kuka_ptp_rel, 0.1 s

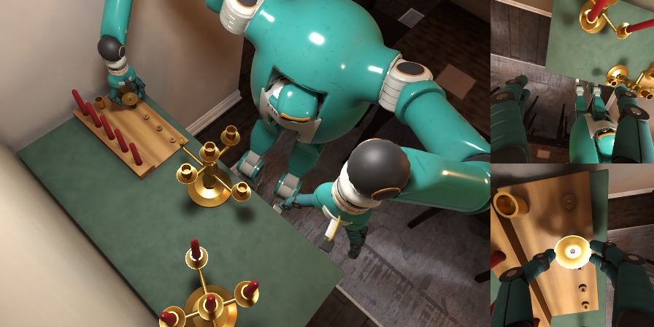R joints 96 112 -123 113 -89 49 32, 278 -527 69, -4 -2 -100, -96 28 3, 50, tips 0 -33 145, 12 33 147, -12 33 146. L joints 114 63 -61 84 -73 114 -37, 489 208 442, 0 0 -100, 0 -100 0, 126, tips 0 75 145, 12 -74 147, -12 -74 147. Torso joints 457. Base. Camera 746 138 1014, -44 -17 -88, -52 85 10

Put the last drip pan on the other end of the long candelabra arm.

R: PTP_REL {A1 0.08, A2 -0.42, A3 0.77, A4 1.21, A5 -0.84, A6 0.84, A7 -2.13}
R: GRIP(35.0)
